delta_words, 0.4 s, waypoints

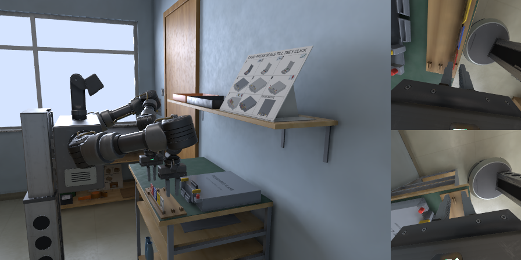R -93 467 1129, 0 100 0, -92 0 -38, 27. L -217 490 1372, 0 100 -1, -92 0 -39, 16. Base. Camera 1381, 0 17 99, 100 -1 0

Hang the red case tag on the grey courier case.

R right 0 L left 1 down 40 near 2 ccw 1
